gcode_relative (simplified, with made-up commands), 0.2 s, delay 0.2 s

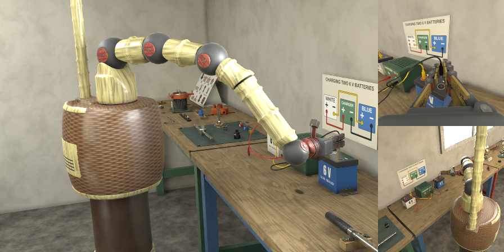R 597 -627 199, 97 21 -8, 22 -97 5, 11. Base. Camera -697 -1695 643, 52 83 -22, 84 -54 -6

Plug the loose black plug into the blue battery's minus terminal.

G91 G1 X-0.6 Y-0.3 Z-1.3 A0.5 B0.1 C-0.2 S0.3
